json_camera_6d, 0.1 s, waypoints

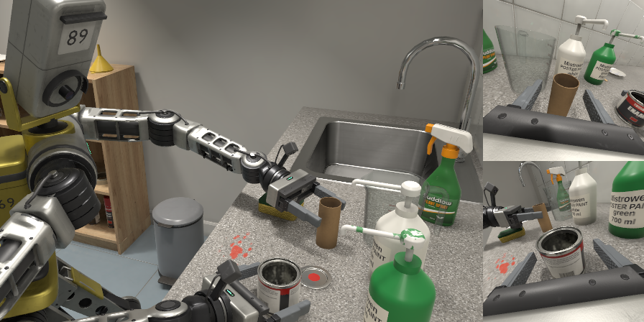R 61 215 708, 77 -8 63, 62 33 -72, 110. L 178 105 856, 71 43 -56, -70 30 -65, 80. Camera 531, 0 -91 -42
{"right": {"position": [0.061, 0.215, 0.708], "rotation": [0.150, -0.941, -0.304, 0.616, 0.330, -0.716], "gripper": 0.110}, "left": {"position": [0.178, 0.105, 0.856], "rotation": [0.110, -0.850, -0.516, -0.700, 0.302, -0.647], "gripper": 0.080}}

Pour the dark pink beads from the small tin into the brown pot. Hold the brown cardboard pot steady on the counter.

{"right": {"position": [0.028, 0.195, 0.670], "rotation": [0.148, -0.943, -0.298, 0.617, 0.324, -0.717], "gripper": 0.110}, "left": {"position": [0.136, 0.071, 0.885], "rotation": [0.117, -0.846, -0.521, -0.703, 0.300, -0.644], "gripper": 0.079}}
